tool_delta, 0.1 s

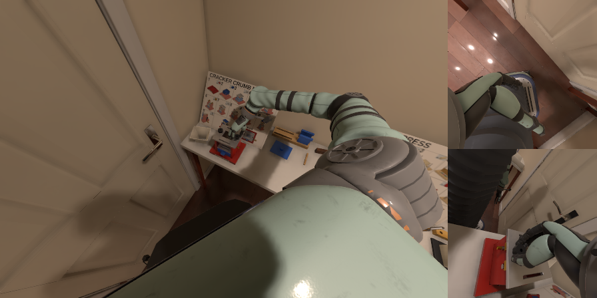R 64 567 431, 3 100 -2, -89 2 -45, 17, tips 11 24 104, 19 52 105, 4 55 105. L -261 945 -20, 34 51 79, 25 -86 44, 81, tips 13 10 103, 18 -89 104, 3 -90 105. Base. Head -29 57. Camera 1563, 0 84 54, 100 0 0

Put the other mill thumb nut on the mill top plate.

R501500501498500553485t504517495i498490497m500494498 L500500500t500500500 B500500500
